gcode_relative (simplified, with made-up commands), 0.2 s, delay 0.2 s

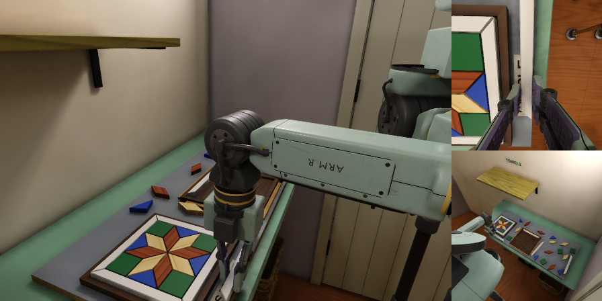R 500 318 791, 0 0 -100, -100 -2 0, 16. Base. Camera 371 670 1164, 36 -86 -37, -92 -39 2

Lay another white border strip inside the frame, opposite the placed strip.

G91 G1 X0.6 Y-0.9 Z14.9 A0.0 B0.0 C0.0 S9.0
